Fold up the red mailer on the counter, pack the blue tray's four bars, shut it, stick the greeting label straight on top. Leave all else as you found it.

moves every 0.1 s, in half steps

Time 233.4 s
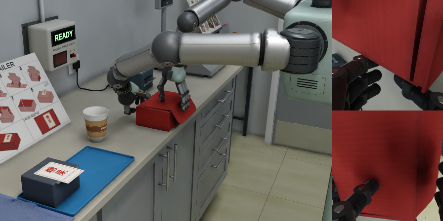C522 R507653648483598508590519460078t500478651i523574647m500574647r477574647e572550685 L474662658522570568466571438016t500518644i523484646m500484647r477484646e505577551

R511506495500500498500t500504499
R513508491t500504498
R511510493t500505498
R509508495498498498500
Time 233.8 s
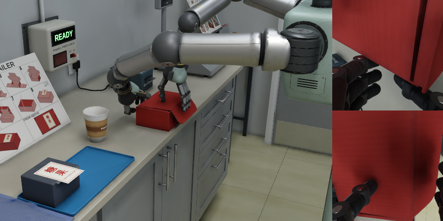C522 R508653648483598508589519459080t500477650i523574647m500574647r477574647e572550685 L474661658522570568466571438016t500518644i523484646m500484647r477484646e505577551

hold
hold
R512504497505500509500
R518502500510500521500
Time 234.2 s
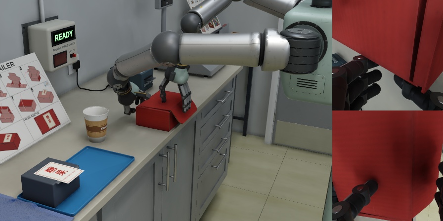C522 R509653647480597510589522460079t500477650i523574647m500574647r477574647e572550686 L474662658522570568466571438016t500518644i523484646m500484647r477484646e505578551

R518498502512502527500
R516494503512502527500
R512494501506500517500t500503499
Rt500503499
